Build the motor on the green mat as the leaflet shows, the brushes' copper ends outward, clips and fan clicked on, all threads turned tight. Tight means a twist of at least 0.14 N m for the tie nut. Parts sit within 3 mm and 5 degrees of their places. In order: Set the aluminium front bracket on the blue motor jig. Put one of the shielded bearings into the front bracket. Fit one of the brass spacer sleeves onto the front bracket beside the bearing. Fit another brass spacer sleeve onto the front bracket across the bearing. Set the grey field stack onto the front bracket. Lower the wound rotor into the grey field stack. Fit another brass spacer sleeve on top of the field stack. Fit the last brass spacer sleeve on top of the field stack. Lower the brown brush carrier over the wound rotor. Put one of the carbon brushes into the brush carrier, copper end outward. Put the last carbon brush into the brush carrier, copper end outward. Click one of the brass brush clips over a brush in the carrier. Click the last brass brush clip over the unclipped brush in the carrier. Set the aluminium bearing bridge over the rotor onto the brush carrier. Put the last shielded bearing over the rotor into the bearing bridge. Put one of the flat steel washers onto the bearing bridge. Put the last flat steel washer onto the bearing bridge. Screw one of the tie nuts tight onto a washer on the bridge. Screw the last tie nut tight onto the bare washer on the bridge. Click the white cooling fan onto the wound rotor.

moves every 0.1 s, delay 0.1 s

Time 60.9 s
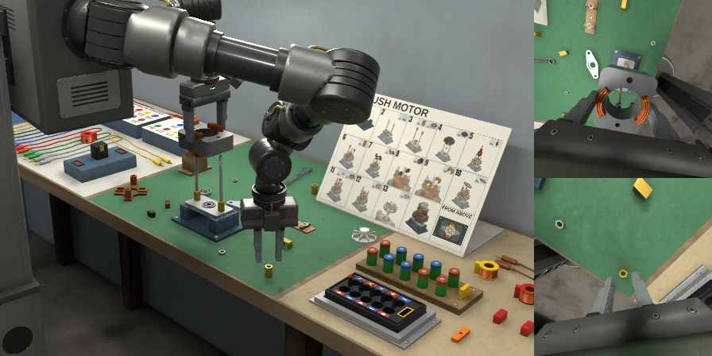C523 R501686581500600501599500513030e530581539 L466641642500600500431500428084e445545692

L502498498e501500498
L500500499e501501498
L499500499e501501497
L498499499e500500500
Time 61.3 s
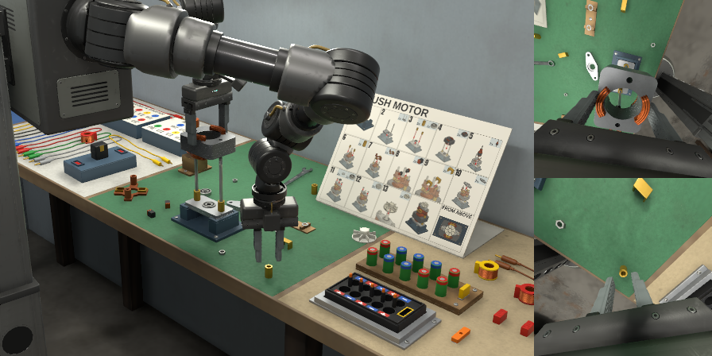C523 R501685581500600501599500513030e530581539 L467643642500600500431500428084e445546691

L499498499e500499499
L499497500e500498498
Le499497500
Le499497501
